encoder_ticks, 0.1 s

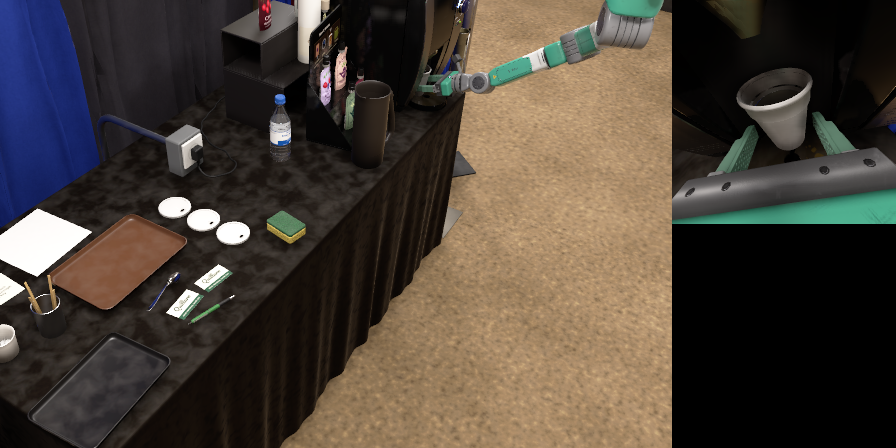R joints 70 59 -118 64 -81 -20 -26, 618 -259 67, 95 -2 -31, -2 -100 0, 76. Torso joints 235. Base. Camera -193 1839 1279, 36 -67 -65, -86 -51 4
2844,2716,706,2781,1122,1820,1758,76,235,0,0,2048

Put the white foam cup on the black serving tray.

2806,2717,718,2738,1104,1822,1797,76,235,0,0,2048
